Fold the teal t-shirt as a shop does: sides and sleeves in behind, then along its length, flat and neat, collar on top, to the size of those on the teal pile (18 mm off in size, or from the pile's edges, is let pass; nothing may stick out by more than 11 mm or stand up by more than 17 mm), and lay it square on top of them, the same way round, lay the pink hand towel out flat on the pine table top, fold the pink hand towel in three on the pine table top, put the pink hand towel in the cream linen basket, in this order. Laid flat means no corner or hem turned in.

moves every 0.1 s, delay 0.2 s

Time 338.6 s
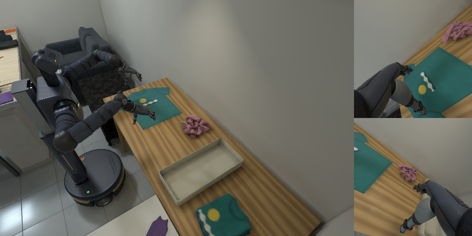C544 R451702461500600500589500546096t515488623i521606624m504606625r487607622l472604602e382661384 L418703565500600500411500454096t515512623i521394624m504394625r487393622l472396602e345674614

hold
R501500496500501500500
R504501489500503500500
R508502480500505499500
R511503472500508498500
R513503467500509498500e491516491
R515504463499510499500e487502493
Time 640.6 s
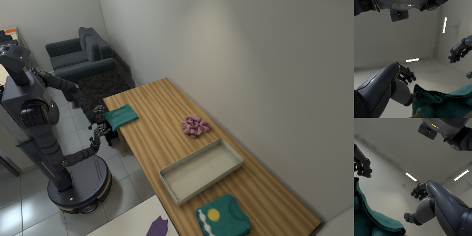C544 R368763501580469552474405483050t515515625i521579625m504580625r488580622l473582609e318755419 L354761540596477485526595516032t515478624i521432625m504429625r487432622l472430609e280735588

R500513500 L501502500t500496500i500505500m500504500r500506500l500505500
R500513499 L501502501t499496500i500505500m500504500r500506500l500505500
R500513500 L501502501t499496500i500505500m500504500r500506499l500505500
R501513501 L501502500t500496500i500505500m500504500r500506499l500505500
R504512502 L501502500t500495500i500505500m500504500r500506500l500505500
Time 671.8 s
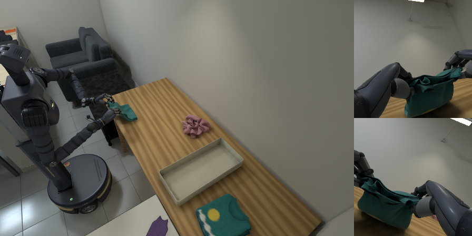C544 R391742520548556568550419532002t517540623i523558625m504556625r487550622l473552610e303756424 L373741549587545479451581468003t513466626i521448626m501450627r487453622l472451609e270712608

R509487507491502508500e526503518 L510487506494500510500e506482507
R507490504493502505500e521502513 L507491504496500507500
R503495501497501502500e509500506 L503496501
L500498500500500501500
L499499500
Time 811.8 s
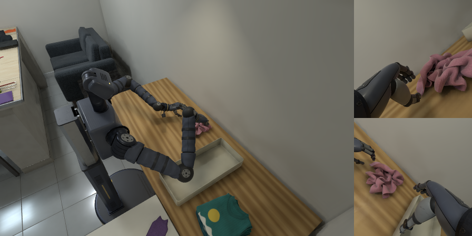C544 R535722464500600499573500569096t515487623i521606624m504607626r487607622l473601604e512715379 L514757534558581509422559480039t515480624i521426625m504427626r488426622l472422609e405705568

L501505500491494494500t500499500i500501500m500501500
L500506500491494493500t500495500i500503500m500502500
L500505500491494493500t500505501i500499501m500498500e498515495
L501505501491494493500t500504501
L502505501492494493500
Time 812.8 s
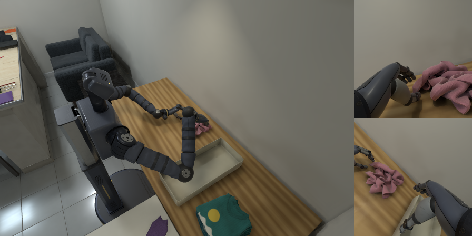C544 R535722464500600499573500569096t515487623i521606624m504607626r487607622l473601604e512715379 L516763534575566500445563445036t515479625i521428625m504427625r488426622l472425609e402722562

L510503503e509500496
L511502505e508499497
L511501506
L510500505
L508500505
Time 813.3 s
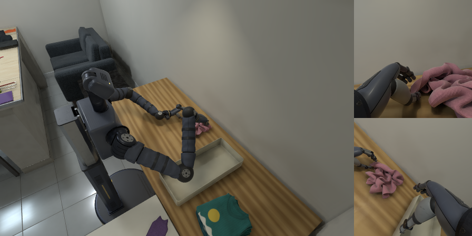C544 R535722464500600499573500569096t515487623i521606624m504607626r487607622l473601604e512715379 L521764536578562500450562440036t515479625i521428625m504427625r488426622l472425609e404726559

L506500504
L505500503
hold
hold
hold
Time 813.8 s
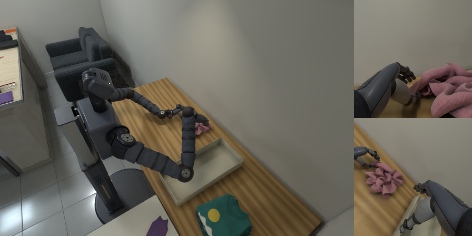C544 R535722464500600499573500569096t515487623i521606624m504607626r487607622l473601604e512715379 L525764538578562500450562440036t515479625i521428625m504427625r488426622l472425609e407726558

Lt500494500i500505500m500504500r500505500l500505500
L500499500
Li500505500m500504500r500505500l500505500
L500498500t500495500i500505500m500505500r500505500l500505500
Lt500495500i501505500r500505500l500505500
L500498500i501506500m500505500r500506500l500505500
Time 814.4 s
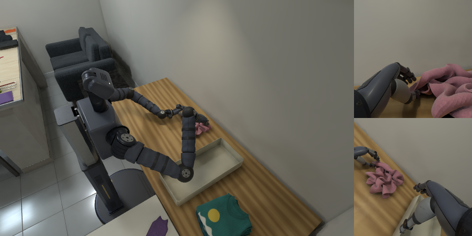C544 R535722464500600499573500569096t515487623i521606624m504607626r487607622l473601604e512715379 L525764538578562500450562440026t515473625i520433625m504431625r488432622l472430609e407725558

Lt500496500i500506500m500505500r500506500l500505500
L500499500t500495500i500506500m500505500r500506500l500505500
Lt500495500i500506500m500505500r500506500l500505500
Lt500495500i500506500m500505500r500506500l500505500
Lt500495500i500506500m500505500r500506500l501505500
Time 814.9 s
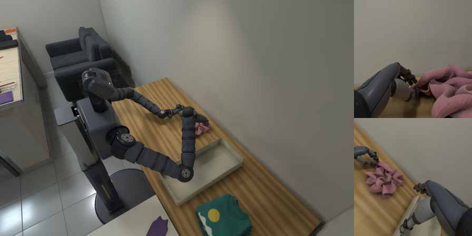C544 R535722464500600499573500569096t515487623i521606624m504607626r487607622l473601604e512715379 L525763538578562500450562440011t515466625i521442626m504439625r488441622l472438609e407725559

Lt500495500i500506499m500505500r500506500l501505500
Lt500494499i500507498m500505500r500506500l500505500
Lt500492499m500505500r500506499l500505500
Lt500496499i499503499m500505500l500505500
Lm500506499l500504500
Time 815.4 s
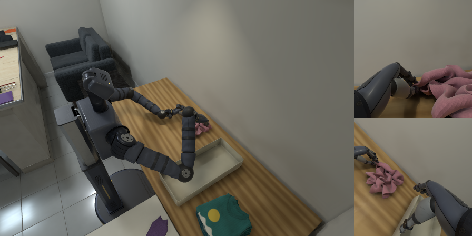C544 R535722464500600499573500569096t515487623i521606624m504607626r487607622l473601604e512715379 L525763538578562500450562440001t515463625i522447626m504446626r488450622l472446609e407725559

Lt501489497i499506498m500503498
Lt502474490i499514495m501506496
Lt505461480i498521490m501509494
Lt505458476i497524488m501512493
R500499500 L500499500
R500496500e500496500 L500496500t506459477e501494501
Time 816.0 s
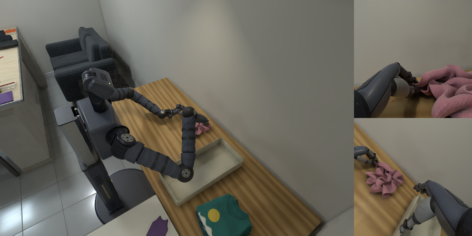C544 R535722464500600499573500569096t515487623i521606624m504607626r487607622l473601604e512715379 L525763538578562500450562440000t515461625i522447626m504448626r488453621l472451609e407725559

R500491500e500491500 L499490500e501489501
R500486500e500486500 L499485500e500485500
R499482500e500482500 L500482500e500482500
R499478500e501479501 L500478500e500480500
R500475499e501478501 L500475500e499478501
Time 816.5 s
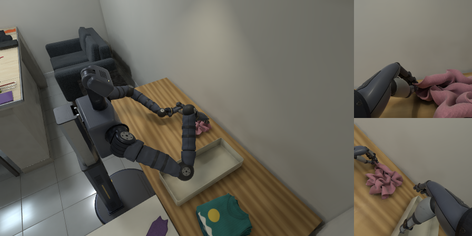C544 R535717464500600499573500569096t515487623i521606624m504607626r487607622l473601604e512711379 L525758538578562500450563440000t515460625i521447626m504448625r488453621l472451609e407721559

R500476500e501478501 L500476500e500478501
R500478500e500480501 L500479500e500480500
R500480500e500480500 L500480500e500480500
R500480500e500479500 L500480500e500480500
R500479500e500479500 L499479500e500480500
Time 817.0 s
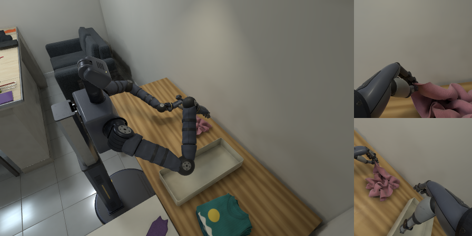C544 R535704464500600499573500569096t515487623i521606624m504607626r487607622l473601604e512699379 L525746538578562500450563440000t515460625i521447626m504448625r488453621l472451609e407709559

R500480500e500480500 L499480500e500480500
R500480500e500480500 L500480500e500480500
R500481500e500481500 L500481500e500480500
R500480500e500480500 L500480500e500480500
R500479500e500480500 L500479500e500480500
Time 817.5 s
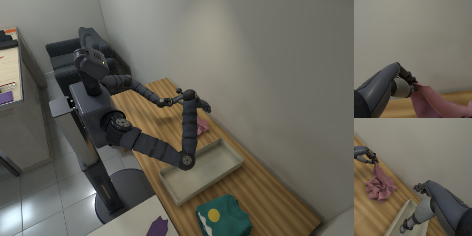C544 R535692464500600499573500569096t515487623i521606624m504607626r487607622l473601604e512688379 L525734538578562500450562440000t515460625i521447626m504448625r488453621l472451609e407698559

R500480499e500480499 L500480500e500480500
R499481499e500481499 L499481500e500481500
R499481500e500481500 L500481500e500481500
R500481500e500481500 L500481500e500481500
R500481500e500481500 L500481500e500481500
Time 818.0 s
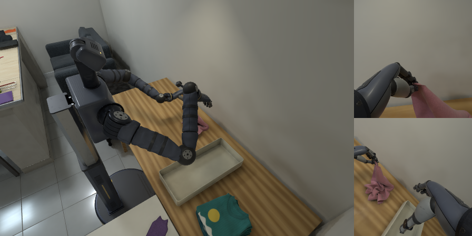C544 R535681464500600499573500569096t515487623i521606624m504607626r487607622l473601604e512677379 L525723538578562500450562440000t515460625i521447626m504448625r488453621l472451609e407687559

R500482500e500482500 L500481500e500481500
R500482500e500482500 L500481500e500482500
R500482500e500482500 L499482499e500482500
R500483500e499482499 L499484499e500483499
R500487500e498484498 L500488500e500484498
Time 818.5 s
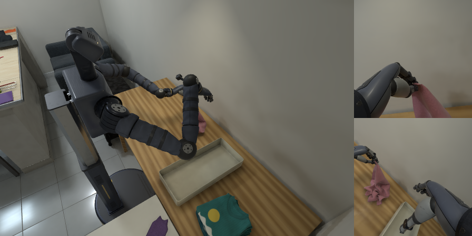C544 R535671464500600499573500569096t515487623i521606624m504607626r487607622l473601604e512666379 L525713538578562500450562440000t515460625i521447626m504448625r488453621l472451609e407676559

R499493500e499490498 L500493500e501490498
hold
hold
hold
hold
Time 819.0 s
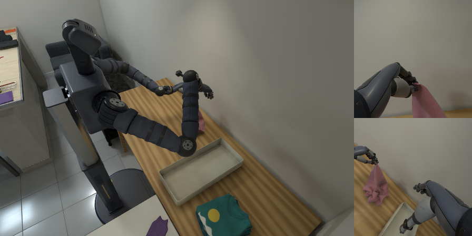C544 R535667464500600499573500569096t515487623i521606624m504607626r487607622l473601604e512660378 L525709538578563500450562440000t515460625i521447626m504448625r488453621l472451609e407670559

hold
R497501498501499499500 L498492500
R494503497503499497500 L496485501501500500500
R491505495505498495500 L494478501502500501500
R489507493506498494500 L492472501503500501500e494483511
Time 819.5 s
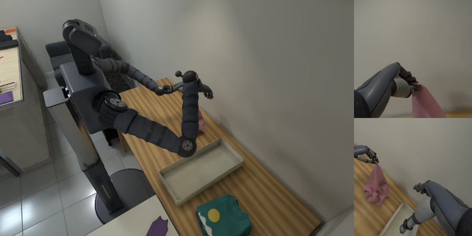C544 R534667464502600501572498569096t515487623i521606624m504607626r487607622l473601604e511660378 L524706538578562500450563440000t515460625i521447626m504448625r488453621l472451609e407669559

R487509493507497494500 L490466501503501501500e493478513
R486510493508497493500 L489464501503501502500e492477513
R485511493509497493500 L489463501503501502500e492478512
R485511494509497493500 L488463501503500501500e492477511
R486511494508496493500 L488463500503500501500
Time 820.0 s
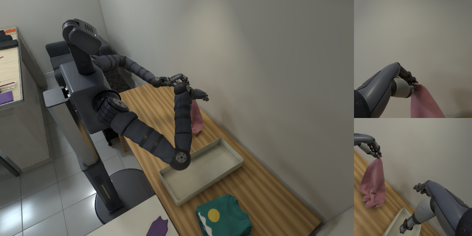C544 R528672461513598514567480571096t515487623i521606624m504607626r487607622l473601604e505664365 L519689539576564503448564444000t515460625i521447626m504448625r488453621l472451609e403660565

R487511494508496493500 L488463500503501502500
R487512495508497493500 L488463500503501502500
R487512495508497493500 L488463501503500501500e492477507
R488512495507497494500 L488464501504500501500e493475506
R489512496507498494500 L487464500504501502500
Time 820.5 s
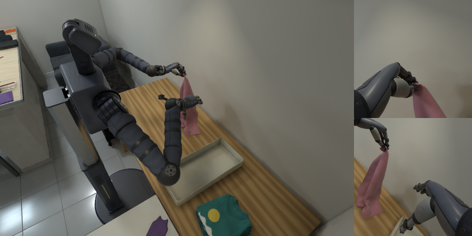C544 R521678458525592531559460571096t515487623i521606624m504607626r487607622l473601604e494664349 L512669539575566506445566448000t515460625i521447626m504448625r488453621l472451609e398648570

R489513497508498494500 L487464500503501502500
R488513497507497495500 L487463500503500501500
R488513498507497495500 L486464499503500501500e491478502
R489513499507498495500 L486464499503500501500e491475502
R489513499507498495500 L486464499503501501500
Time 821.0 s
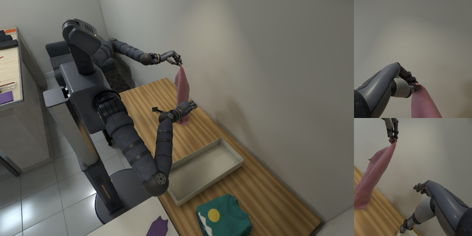C544 R515685457533583545549444567096t515487623i521606624m504607626r487607622l473601604e483664339 L505649539573568510444568453000t515460625i521447626m504448625r488453621l472451609e393636573

R489513499507498495500 L486464499503501502500
R489514499507497495500 L485464499504500502500
R490514499507497495500 L485464498504500501500
R491512500507498495500 L486467498503500501500e490480499
R492511501506499496500 L488471498502501501500e490480498
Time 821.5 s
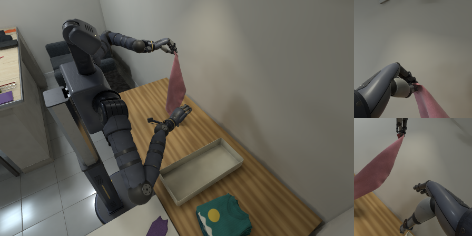C544 R509692457538573558540431560096t515487623i521606624m504607626r487607622l473601604e468675335 L497629539571569514441569458000t515460625i521447626m504448625r488453621l472451609e387624574

R494509501505499497500 L490478499502501501500e491487499
R496507500503499498500 L493485500501500501500
R498504500501499499500 L497492500
L500497500
R500500500500500500500 L501499500501500500500
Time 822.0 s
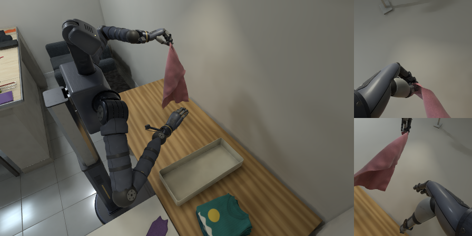C544 R505696457541564565534424555096t515487623i521606624m504607626r487607622l473601604e451685337 L491617538570570516440570461000t515460625i521447626m504448625r488453621l472451609e383616573

R500500500
hold
L499500500
hold
hold
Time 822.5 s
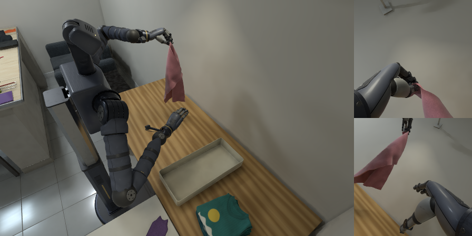C544 R505697457541564565534424555096t515487623i521606624m504607626r487607622l473601604e450686337 L492616538570570516440570461000t515460625i521447626m504448625r488453621l472451609e383615573

hold
hold
hold
hold
hold
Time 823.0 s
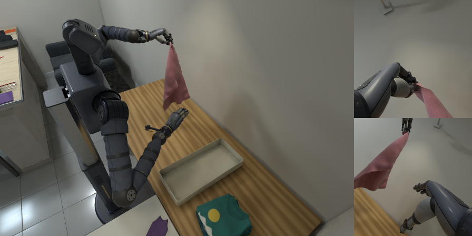C544 R505697457541564565534424555096t515487623i521606624m504607626r487607622l473601604e450686337 L492616538570570516440570461000t515460625i521447626m504448625r488453621l472451609e383616573

hold
hold
hold
hold
hold
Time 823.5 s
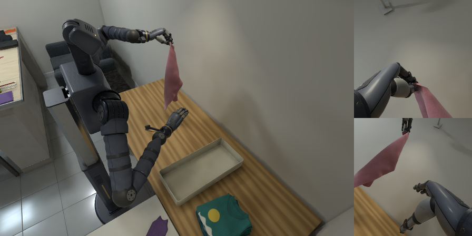C544 R505697457541564565534424555096t515487623i521606624m504607626r487607622l473601604e450686337 L492617538570570516440570461000t515460625i521447626m504448625r488453621l472451609e383616573

hold
hold
hold
hold
hold
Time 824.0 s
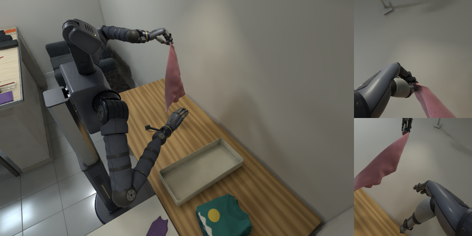C544 R505697457541564565534424555096t515487623i521606624m504607626r487607622l473601604e450686337 L492616538570570516440570461000t515460625i521447626m504448625r488453621l472451609e383616573

hold
hold
hold
hold
hold
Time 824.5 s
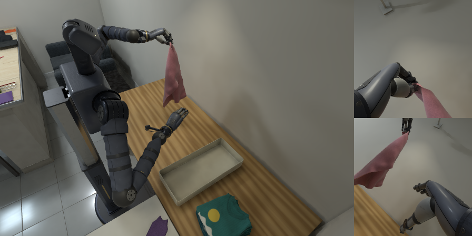C544 R505697457541564565534424555096t515487623i521606624m504607626r487607622l473601604e450686337 L492616538570570516440570461000t515460625i521447626m504448625r488453621l472451609e383616573

hold
hold
hold
hold
hold
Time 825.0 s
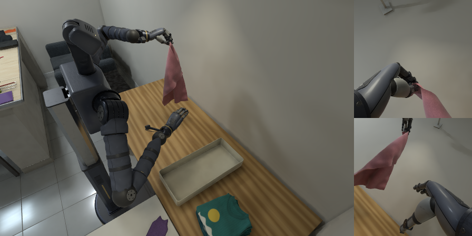C544 R505697457541564565534424555096t515487623i521606624m504607626r487607622l473601604e450686337 L492616538570570516440570461000t515460625i521447626m504448625r488453621l472451609e383616573

hold
hold
hold
hold
hold
